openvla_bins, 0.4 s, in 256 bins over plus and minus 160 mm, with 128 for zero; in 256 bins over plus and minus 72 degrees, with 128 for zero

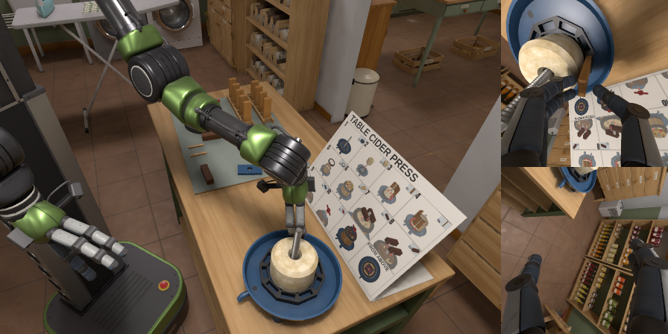R -251 164 542, 71 67 22, 60 -41 -69, 126, tips 0 -75 146, 12 74 147, -12 74 147. L 117 134 775, 16 83 53, 25 -55 79, 24, tips 0 21 145, 12 -20 147, -12 -20 147. Base. Camera 773, 1 -74 -67

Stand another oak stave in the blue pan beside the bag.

128 128 128 128 128 128 255 128 128 128 128 128 128 128 128 128 121 89 133 129 128 128 70 128 128 128 128 128 128 128 128 128 128 128 128
